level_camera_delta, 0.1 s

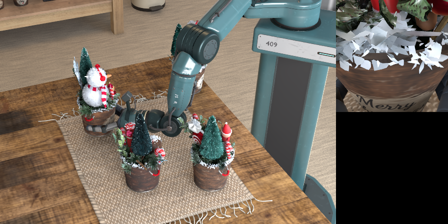R -189 962 1290, -96 12 25, 25 0 97, 85, tips 0 -50 122, 10 50 124, -10 48 123. Camera 1021, 1 59 81, 100 -2 0

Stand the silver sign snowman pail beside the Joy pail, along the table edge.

R545498520500504500485t500531498i500473500m500473499
